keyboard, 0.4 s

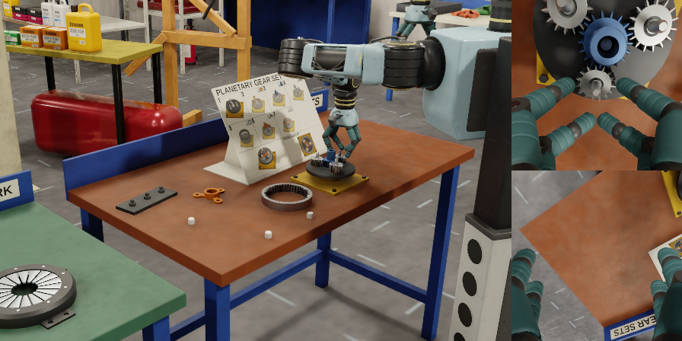R 498 360 1948, 0 100 0, -96 0 -27, 112, tips 19 -66 131, 19 66 131, -19 66 131, -19 -66 131. L 267 639 1794, 0 100 0, -84 0 55, 38, tips 19 26 131, 19 -28 131, -19 -8 126, -19 9 126. Base. Camera 723, 0 37 93, 100 -1 0

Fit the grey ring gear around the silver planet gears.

L> a29 r44 s46 k1 q13 j6 z10 thumb 0 3 0 index 0 -2 0 middle 0 -20 6 ring 0 19 6
